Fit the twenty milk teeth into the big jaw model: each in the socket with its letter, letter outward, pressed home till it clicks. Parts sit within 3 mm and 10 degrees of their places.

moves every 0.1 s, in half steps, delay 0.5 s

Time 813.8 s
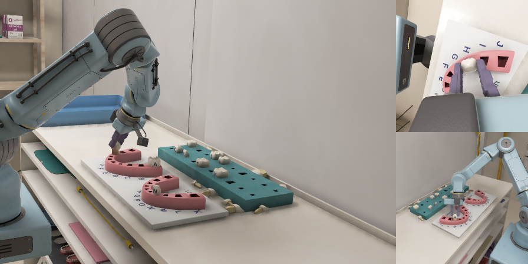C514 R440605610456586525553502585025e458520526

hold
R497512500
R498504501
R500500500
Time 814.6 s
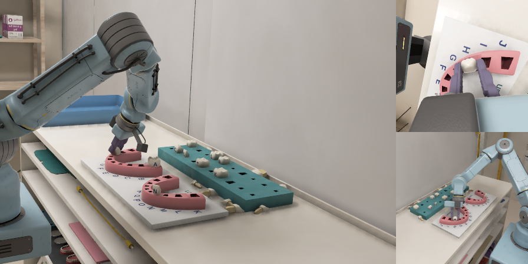C514 R440608610457586526553501585025e459522526

R500494500498500501531
hold
hold
hold
hold
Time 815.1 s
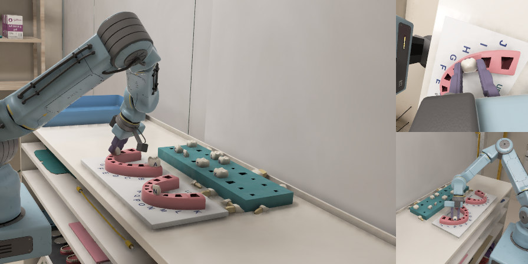C514 R440608610457587525553501585025e459521527

hold
R506492498
R513476490
R517468492
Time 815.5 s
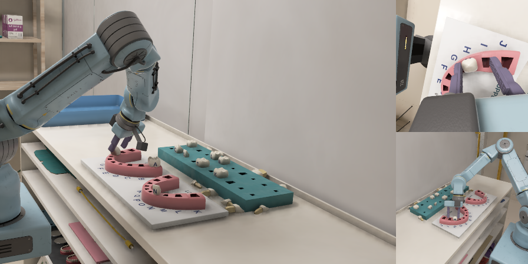C514 R440607610456587525553502585056e459521527

R516474500498502497500
R521486524491510495500
R534496550481518489500
R547502573475524484500e491492596
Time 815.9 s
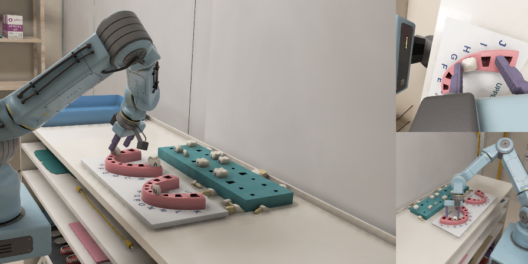C514 R441605609456586525553502585056e458520525

R553504588471528479500e489500613
R560504596472532477500
R562504602472536474500
R559508598473536473500
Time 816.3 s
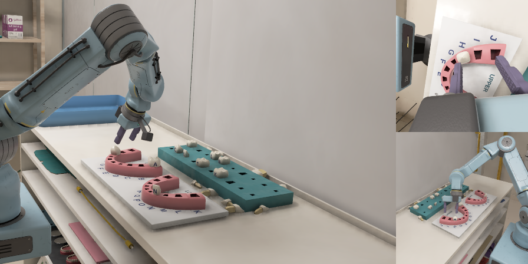C514 R445601612460589523557505582056e456518527

R557514592476534473500
R550524580480530475500
R541538562486522478500
R528544539490514485500
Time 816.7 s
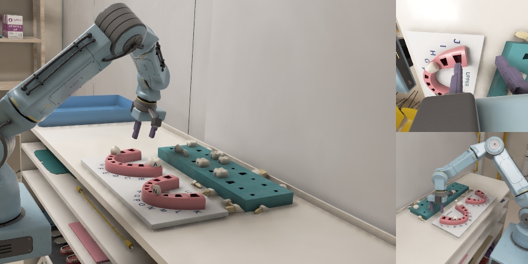C514 R457602631478597510575510566056e453517550

R515542519494508492500
R505530506
R501516502
R500506500502500499500
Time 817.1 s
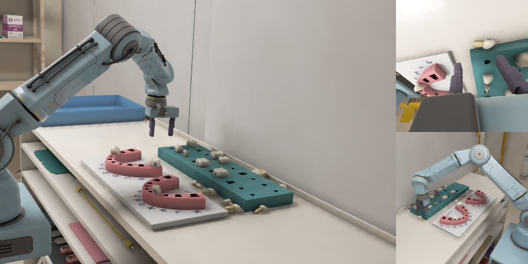C514 R469606651498600496590503544056e447526580

hold
hold
hold
R502514499
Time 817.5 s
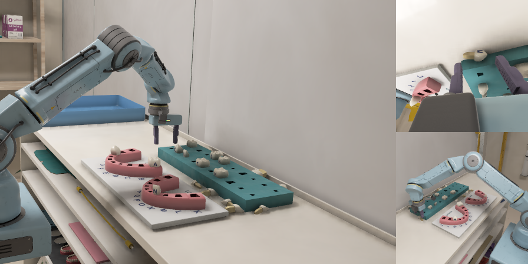C514 R471613654501600493592502540056e447530585

R500528497500500503500
R502532499e516520500
R502524499
R502520499
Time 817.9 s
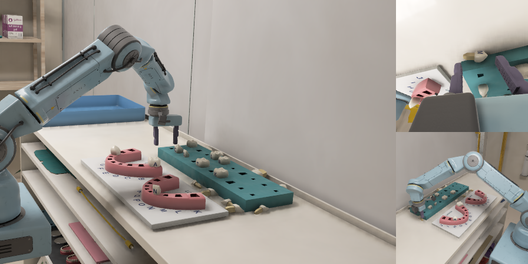C514 R471613654502600494592501540056e447531585

R502516499
hold
hold
hold
